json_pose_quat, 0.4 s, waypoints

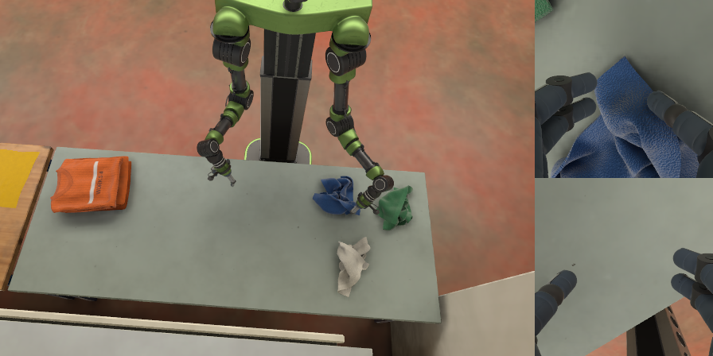R 404 -255 944, 1 0 -100, -57 -82 0, 80, tips 0 -49 146, 12 48 147, -12 48 147. L 471 417 855, 0 0 -100, 64 -77 0, 42, tips 0 28 144, 12 -30 146, -12 -31 146. Base. Camera 1116 -14 2599, -40 -2 -91, -8 100 2
{"right": {"position": [0.404, -0.255, 0.944], "rotation": [0.000, 0.954, -0.298, 0.003], "gripper": 0.080, "thumb": [0.000, -0.049, 0.146], "index": [0.012, 0.048, 0.147], "middle": [-0.012, 0.048, 0.147]}, "left": {"position": [0.471, 0.417, 0.855], "rotation": [0.002, 0.941, 0.339, -0.001], "gripper": 0.042, "thumb": [0.000, 0.028, 0.144], "index": [0.012, -0.030, 0.146], "middle": [-0.012, -0.031, 0.146]}, "base": [0.000, 0.000, 0.000]}

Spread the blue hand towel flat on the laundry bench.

{"right": {"index": [0.012, 0.048, 0.146]}, "left": {"position": [0.470, 0.417, 0.851], "rotation": [0.001, 0.940, 0.342, 0.001], "gripper": 0.050, "thumb": [0.000, 0.033, 0.146], "index": [0.012, -0.033, 0.147], "middle": [-0.012, -0.033, 0.147]}}
